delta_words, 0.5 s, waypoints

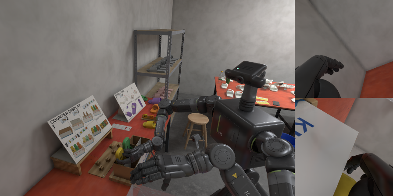R -140 717 784, -93 21 31, -31 3 -95, 76, tips 15 1 124, 23 92 125, 6 93 125, -10 40 66, -22 40 58. L 14 441 374, -57 82 -5, 82 57 7, 96, tips 15 12 123, 21 -106 124, 4 -106 125, -13 -107 122, -28 -104 102. Base. Camera 867, 1 40 92, 100 -2 0

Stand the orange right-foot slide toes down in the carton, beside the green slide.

R right 48 up 28 away 17 tipaway 4 cw 10 tipright 1 open 1t500500500i500500500m500501500r500500500l500500501 L right 0 tipaway 0 B500500500
